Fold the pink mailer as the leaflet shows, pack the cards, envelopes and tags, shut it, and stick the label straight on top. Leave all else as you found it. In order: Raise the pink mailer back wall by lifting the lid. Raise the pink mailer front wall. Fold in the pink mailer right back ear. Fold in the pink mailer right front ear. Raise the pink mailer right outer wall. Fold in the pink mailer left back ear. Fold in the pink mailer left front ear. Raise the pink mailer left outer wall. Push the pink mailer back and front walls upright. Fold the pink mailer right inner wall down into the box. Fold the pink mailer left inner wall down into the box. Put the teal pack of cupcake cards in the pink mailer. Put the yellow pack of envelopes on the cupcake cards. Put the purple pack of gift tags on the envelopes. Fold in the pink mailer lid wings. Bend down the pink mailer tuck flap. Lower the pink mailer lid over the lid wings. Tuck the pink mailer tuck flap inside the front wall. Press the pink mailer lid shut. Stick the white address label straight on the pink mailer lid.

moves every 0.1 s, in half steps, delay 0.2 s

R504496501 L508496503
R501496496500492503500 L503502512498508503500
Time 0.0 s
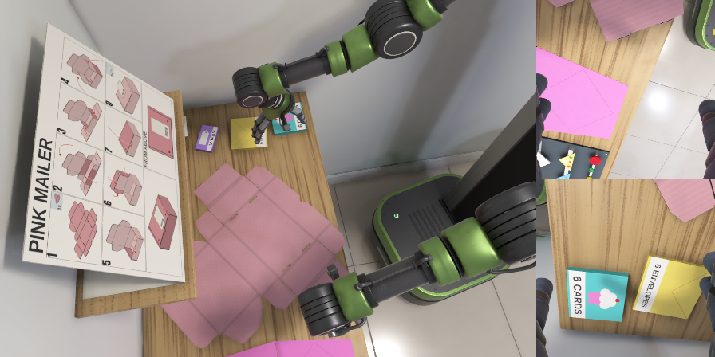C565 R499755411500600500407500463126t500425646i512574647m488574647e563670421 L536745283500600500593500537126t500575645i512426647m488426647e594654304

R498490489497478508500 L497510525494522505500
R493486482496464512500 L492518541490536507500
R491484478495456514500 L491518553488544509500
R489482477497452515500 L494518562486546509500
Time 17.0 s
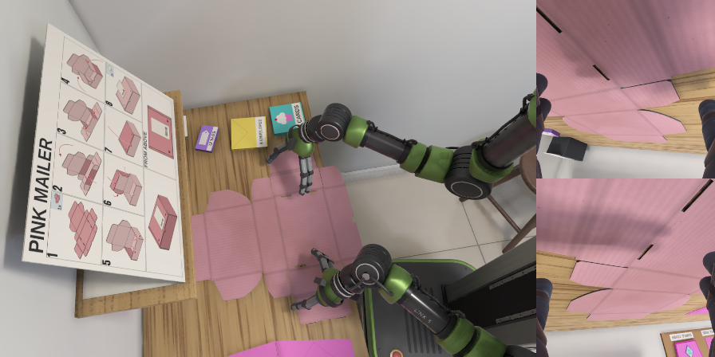C565 R508773383468583455568488428126t500425646i512574647m488574647e621726361 L520773307455583533458513410126t500575646i512426647m488426647e624726250

B469496500
B487498500
hold
hold
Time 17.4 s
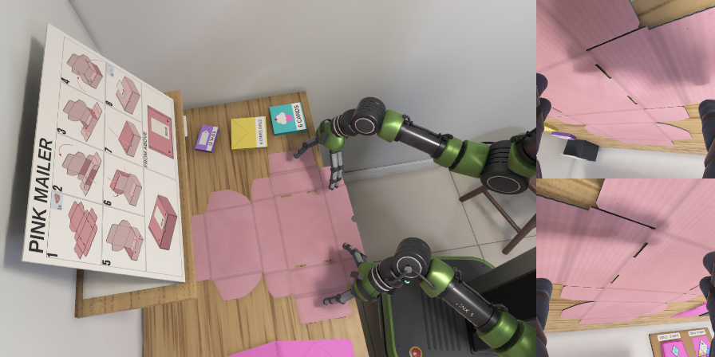C565 R527771386466583455569489428126t500425646i512574647m488574647e634726363 L540771310454583532458511410126t500575646i512426647m488426647e637726252

hold
hold
R514492501
hold
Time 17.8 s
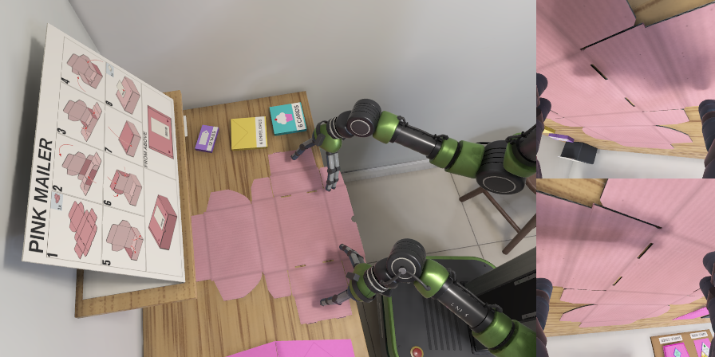C565 R522773386467583455568488428126t500425646i512574647m488574647e633726363 L535773310455583533458512410126t500575646i512426647m488426647e636726252

hold
hold
hold
hold
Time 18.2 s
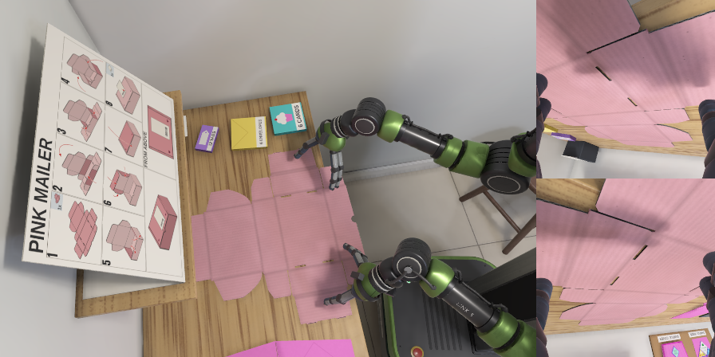C565 R525772386467583455568489428126t500425646i512574647m488574647e634726363 L537772310455583532458512410126t500575646i512426647m488426647e636726252

hold
hold
hold
R497484498 L497484498
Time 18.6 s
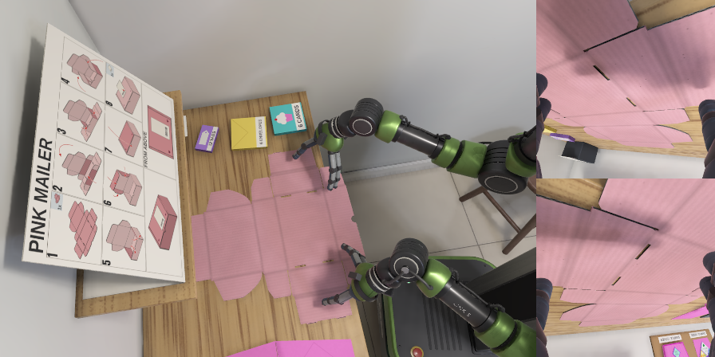C565 R524772386467583455568489428126t500425646i512574647m488574647e634726363 L537772310455583532458512410126t500575646i512426647m488426647e636726252

R495472494499502502500 L490472497t500496500i500504500m500504500
R513478472497514508500 L482472494506500499500t500488500i500512500m500512500
R538496449495526514500 L474482491512500497500i500512500m500512500
R562514429493538520500 L470492487516500495500t500489500i500511500m500511500
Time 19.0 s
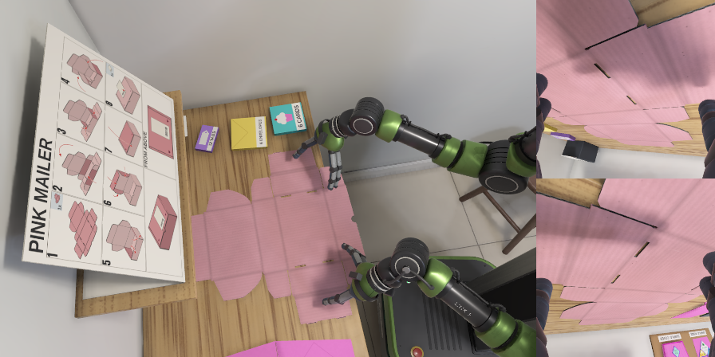C565 R524770386466583455568489428126t500425646i512574647m488574647e634726362 L536770310455583533458512410126t500573646i512428647m488428647e635726253

R572520419492544524500 L468498486518500496500t500490500i500511500m500511500
R577524415491546526500 L468502486519498494500t500489500i500511500m500511500
R576526414491544526500 L465502487521498495500t500490500i500511500m500511500
R575526416491544526500 L465502487521498495500t500490500i500511500m500511500
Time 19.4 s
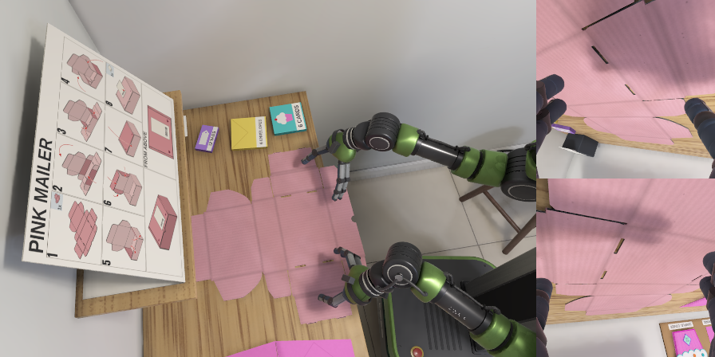C565 R532772376451578461554492416126t500425646i512574647m488574647e654725355 L531769308457581539458520412099t500559646i512443647m488443647e634726253

R572526416491542526500 L467504488518500496500t500490500i500511500m500511500
R572524416491542526500 L468504486518500496500t500489500i500511500m500511500
R569522420491542526500 L467504488518500496500t500489500i500511500m500511500
R554512440493532522500 L467502488519498494500t500489500i500510500m500510500
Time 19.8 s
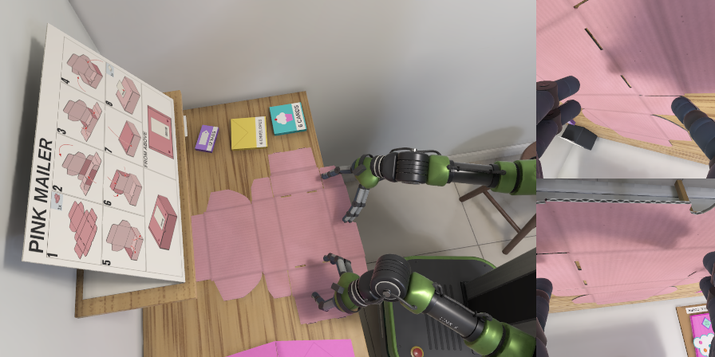C565 R542776363434569472534494406126t500425646i512574647m488574647e672721359 L526769307459578547459531414074t500547646i512456647m488456647e631725254

L467504488519498494500t500495500i500505500m500505500
R512498487497510510500 L467502488521498495500t500495500i500505500m500505500
R504498495499504504500 L467504488521500495500t500495499i500504499m500504499
L467502488520500497500t500497500i500502500m500502500
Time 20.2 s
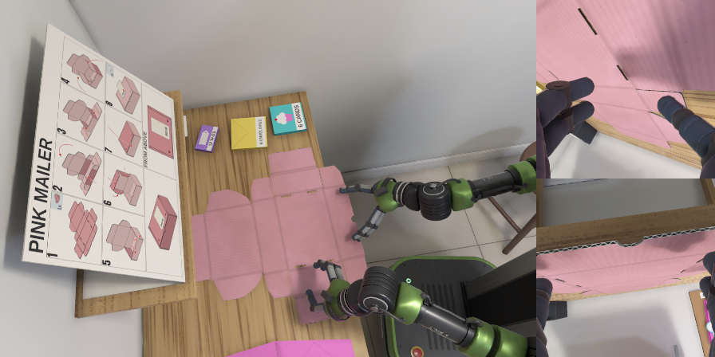C565 R550778354423561481519493402126t500425646i512574647m488574647e676719368 L521770305461574555461540417054t500536646i512466647m488466647e628725254

L467504488518500496500
L467504488518498496500
L467502488519498494500
L465502487519498494500
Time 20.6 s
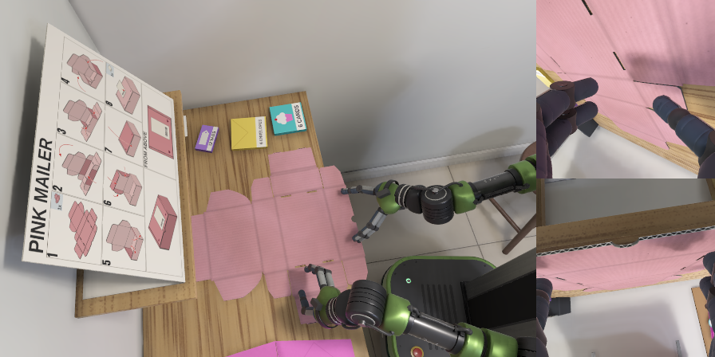C565 R550778354422560482518493402126t500425646i512574647m488574647e676719368 L515771304463569562462550422048t500533646i512468647m488468647e624724254

L467504488521500495500
L465504487521500495500
L468504486519500494500
L467502488519498494500
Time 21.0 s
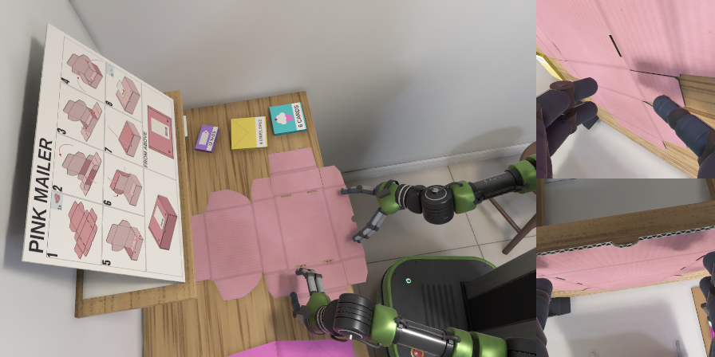C565 R550778354422560482518493402126t500425646i512574647m488574647e676719368 L510771302464563569464559427049t500533646i512468647m488468647e619723254

L467502488519498494500
R503508500 L467504488518498496500
R503516500 L467502488520500497500
R501522498 L467504488520500497500
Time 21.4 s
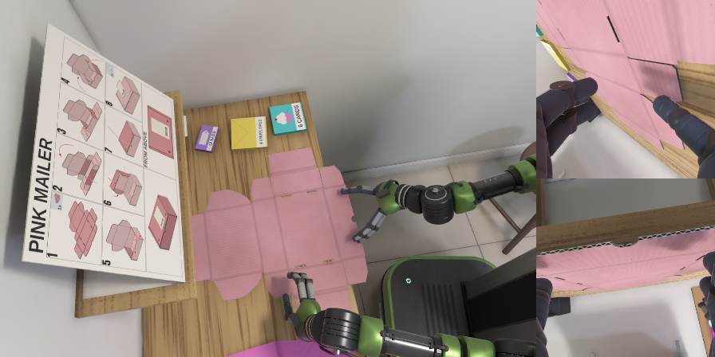C565 R550778354422560482518493402126t500425646i512574647m488574647e676719368 L504772301466557575467567434049t500533646i512468647m488468647e613722254

R501520498 L467502488521500495500
R500518500 L467504488519498494500
R502514501 L467504488519498494500
R502514501 L467504488519498494500
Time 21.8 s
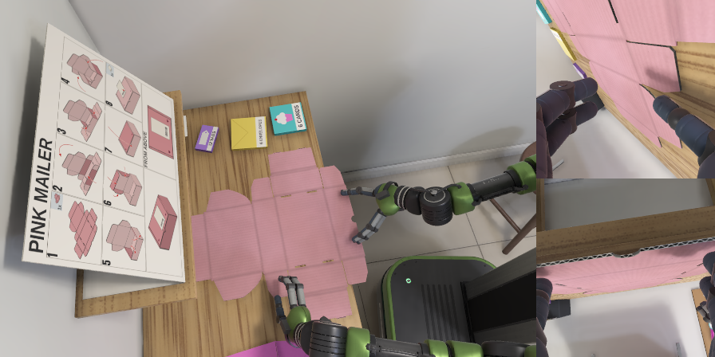C565 R550781354422560482518493402126t500425646i512574647m488574647e675720368 L499772299467550580468574441049t500533646i512468647m488468647e607720253

R503512500 L467504491518500496500
R503510500 L466510512512500497500
R503508500 L467516541508500499500
L469518562
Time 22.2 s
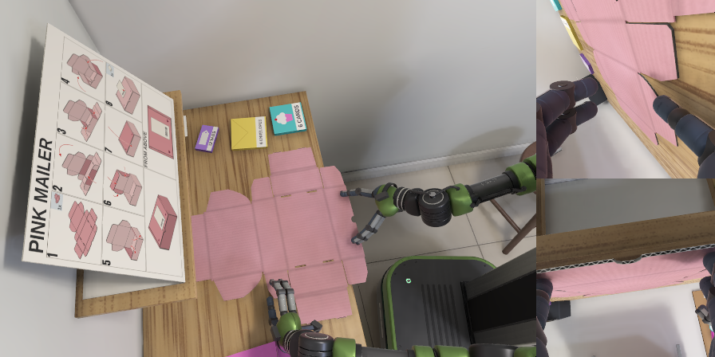C565 R550783354422560482518494402126t500425646i512574647m488574647e675720368 L494773298468542585471581449049t500533646i512468647m488468647e600717252

L474516573
L479512572
L485506571
L487502568
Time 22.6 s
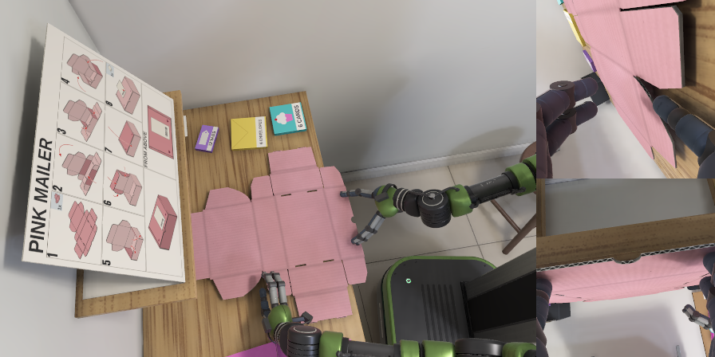C565 R550784354422560482518494402126t500425646i512574647m488574647e675720368 L489776306468540586471582451049t500533646i512468647m488468647e593713256

L488500566
L493500550t500500499
Rt500502500
hold
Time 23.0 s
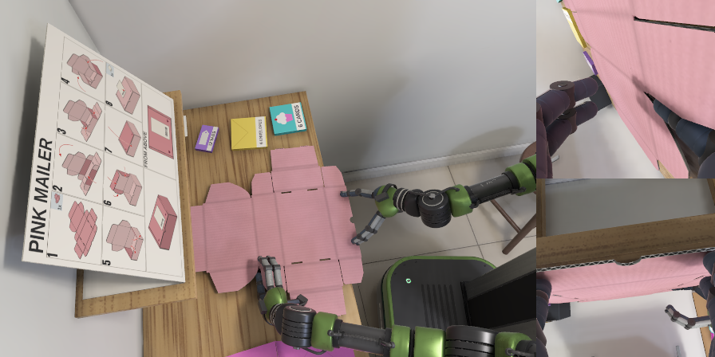C565 R550784354422560483518494402126t500423645i512574647m488574647e675720368 L486777317468540586471582451049t500534646i512468647m488468647e588709260

Rt500503501 L504498505t500498500
Rt500504502 L503498502t500498500
hold
Rt500505502 Lt500498500
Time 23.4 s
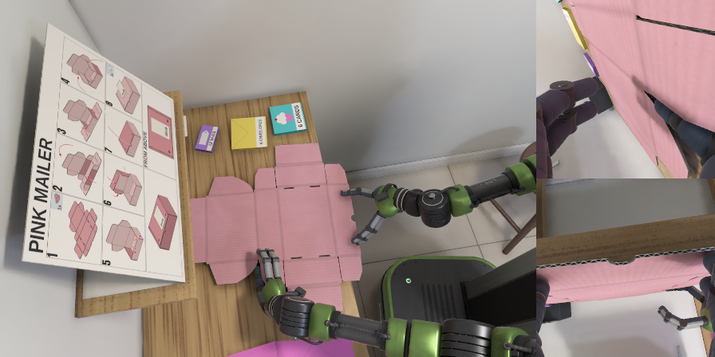C565 R550784354422560483517494402126t500423644i512574647m488574647e675720368 L486777319468540586471582451049t500534645i512468647m488468647e588709261

R500494500
R498484499
R496476499t500504502 Lt500498500
R488472496 Lt500498500
R462474491t500499500
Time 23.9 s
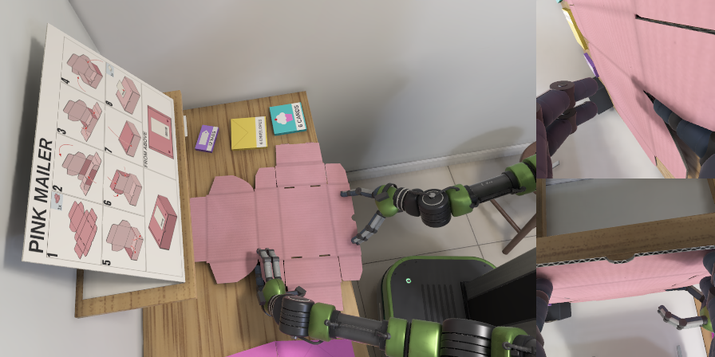C565 R550783354422560482518494402126t500427646i512574647m488574647e675720368 L486777320468540586471582451048t500533645i512468647m488468647e588709261

R432480484t500497499
R405486480
R394490479
R407496481 Lt500501500
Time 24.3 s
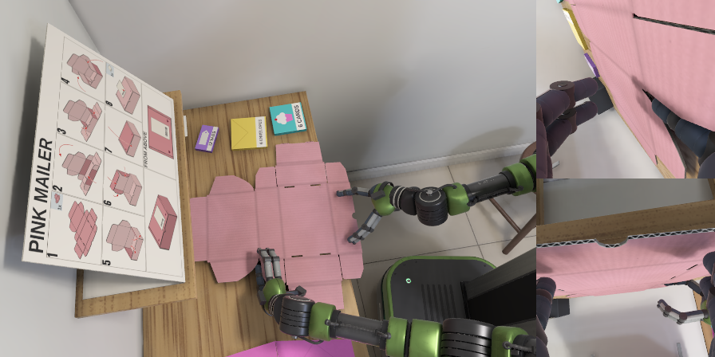C565 R543779353422560482518493402126t500426646i512574647m488574647e669722366 L486777320468540586471582451047t500532645i512468647m488468647e588709261

R426504485
R457512491
R479518495
R492522497
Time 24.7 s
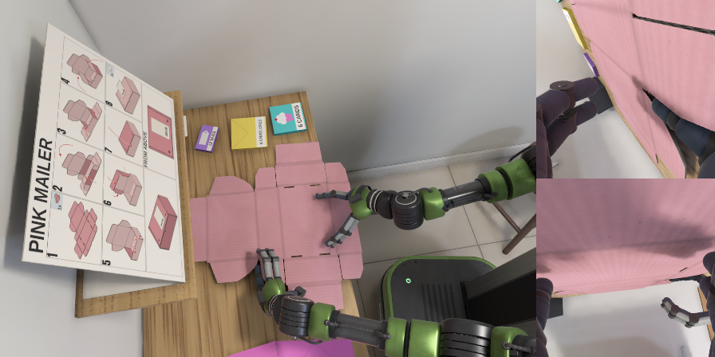C565 R529779350422560482518493402126t500425646i512574647m488574647e657725363 L486777319468540586471582451048t500533645i512468647m488468647e588709261

R498524499 L503496500
R501520498 L510486500497506510500
L516472499495514521500
L524462501493522532500
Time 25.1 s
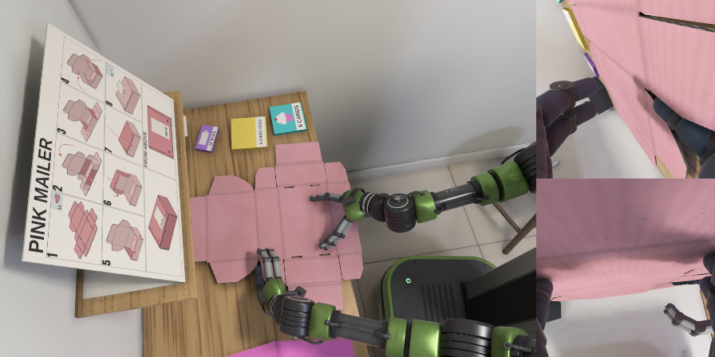C565 R527782350422560482518494402126t500425646i512574647m488574647e655725362 L486777319468540586471582451049t500534645i512468647m488468647e588709261

L529458501493526537500
L534458501493528540500t500496500
L538460503492528541500t500494500
L542464501493526542500t500496500
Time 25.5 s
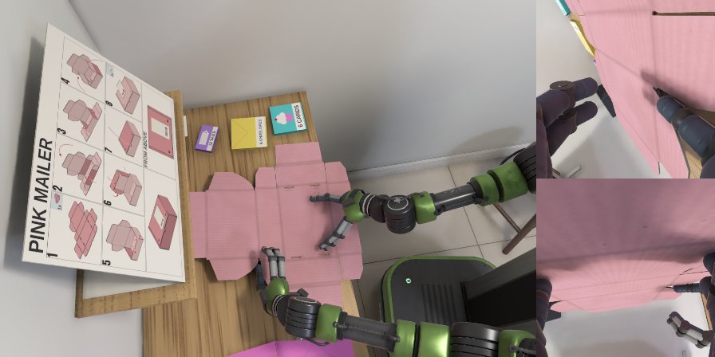C565 R527782350422560482518494402126t500424645i512574647m488574647e655725362 L490771319472539588454575452053t500538646i512468647m488468647e596714259

L545470503493526542500t500499500
Rt500501500 L548474503495524541500t500501500
L552478504493524542500
L561486505492520544500
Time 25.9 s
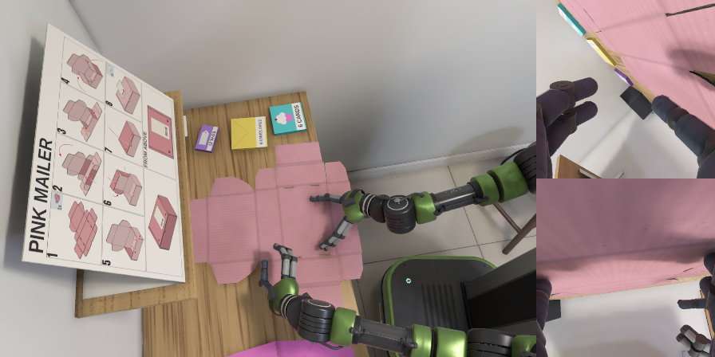C565 R527782350422560482518494402126t500424645i512574646m488574647e655725362 L496766320476536590432560458048t500532646i512468647m488468647e605718257

Rt500502501 L567494507494514545500
L571506508492508544500
L571516508492506544500
L568524506491504538500
